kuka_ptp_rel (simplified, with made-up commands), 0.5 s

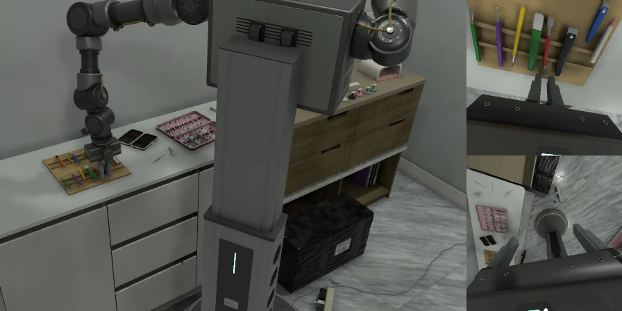R joints 140 -10 -132 102 -31 38 -156, 456 15 1273, 0 0 -100, 0 -100 0, 110. L joints -6 78 -104 97 21 -19 -33, -30 552 806, 0 0 -100, 88 -48 0, 13. Torso joints 926. Base. Camera -1187 -377 1828, 78 31 -54, 41 -91 6

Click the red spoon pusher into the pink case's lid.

R: PTP_REL {A1 0.03, A2 0.05, A3 0.02, A4 0.08, A5 0.00, A6 -0.04, A7 0.02}
L: PTP_REL {A1 0.97, A2 2.11, A3 1.57, A4 -3.08, A5 -2.97, A6 4.85, A7 7.10}
